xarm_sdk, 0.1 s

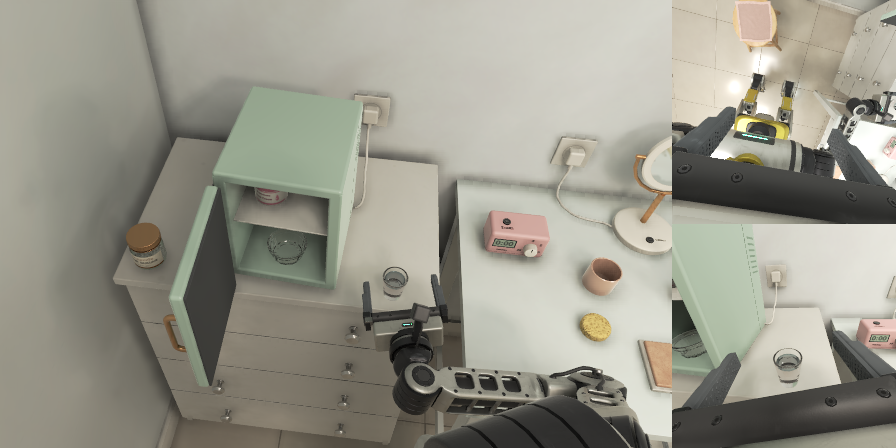R 253 -570 936, 13 -98 -15, -97 -15 17, 110. L 275 -49 1352, 0 0 -100, 0 -100 0, 110. Camera 341 5 1754, 4 -65 -76, -99 -11 4
right.set_servo_cartesian([252.6, -570.0, 935.9, 132.8, -77.0, -34.7])
right.set_gripper_position(850)
left.set_servo_cartesian([274.9, -49.5, 1352.1, 179.9, 0.0, 0.0])
left.set_gripper_position(850)

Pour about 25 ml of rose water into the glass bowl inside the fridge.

right.set_servo_cartesian([243.3, -561.9, 906.2, 166.1, -74.3, -68.4])
left.set_servo_cartesian([275.0, -49.6, 1352.0, 179.9, -0.1, 0.1])
